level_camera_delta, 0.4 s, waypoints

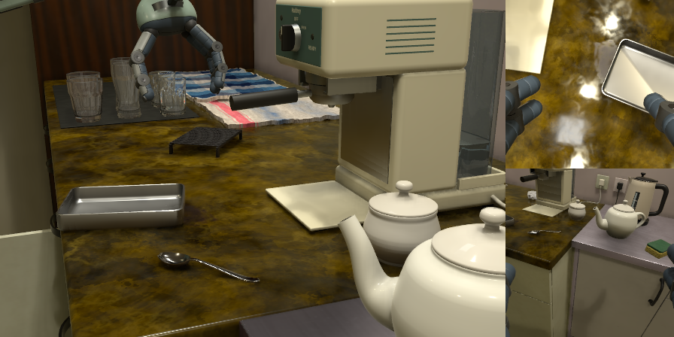R -309 122 251, 80 18 57, 59 -18 -78, 126, tips 0 -75 146, 12 74 147, -12 74 147. L -103 143 897, 25 87 -42, -91 6 -42, 90, tips 0 57 146, 12 -50 147, -12 -50 147. Camera 314, 0 29 96, 100 1 0

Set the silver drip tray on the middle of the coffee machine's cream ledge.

R500500500 L498548485478527498470t500487500i500519500m500519500
